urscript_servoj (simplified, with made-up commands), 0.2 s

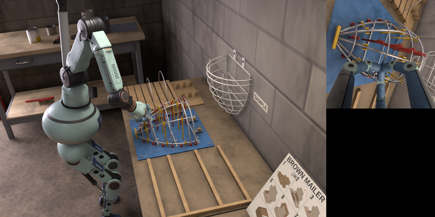R joints 60 27 120 67 54 -110, 332 -285 939, 57 32 -76, 82 -17 55, 1, tips 0 -9 132, 7 5 132, -7 5 133. Torso joints 268. Base. Camera 180 -1699 1871, 13 84 -53, 98 -20 -7
servoj([1.0461, 0.4675, 2.0980, 1.1710, 0.9411, -1.9158])
rq_move(253)
set_thumb([0.000, -0.009, 0.132])
set_index([0.007, 0.005, 0.132])
set_middle([-0.007, 0.005, 0.133])
set_torso([0.268])
set_base([0.000, 0.000, 0.0000])

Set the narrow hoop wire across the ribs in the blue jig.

servoj([1.0239, 0.4739, 2.0897, 1.1487, 0.9048, -1.8800])
rq_move(255)
set_thumb([0.000, -0.005, 0.130])
set_index([0.003, 0.001, 0.128])
set_middle([-0.002, 0.001, 0.129])
